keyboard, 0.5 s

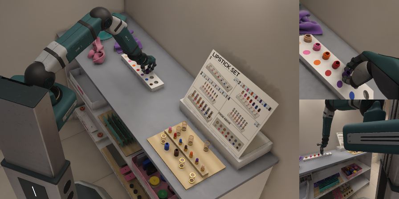R 5 1355 1569, -8 99 11, 78 -1 63, 15, tips 15 32 124, 24 61 125, 6 62 125. Base. Camera 1401, 1 71 70, 100 -1 0

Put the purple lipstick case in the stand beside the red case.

> d1 r1 w1 z9 thumb -2 -16 3 index 2 12 2 middle 0 10 2
